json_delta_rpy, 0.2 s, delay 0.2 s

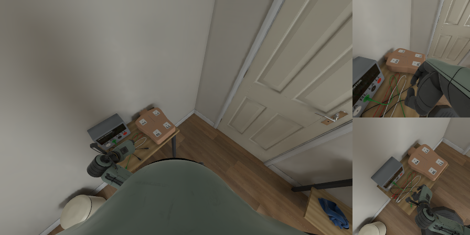R 406 320 222, 30 40 -87, 63 -76 -13, 4, tips 22 40 128, 24 73 131, 7 52 89, -13 48 79. Base. Camera 104 -1 938, 60 -2 -80, -3 -100 0

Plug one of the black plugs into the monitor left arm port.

{"arm": {"position": {"x": 0.5, "y": -2.6, "z": -14.1}, "rotation": {"roll": -0.4, "pitch": -1.0, "yaw": 12.5}}}
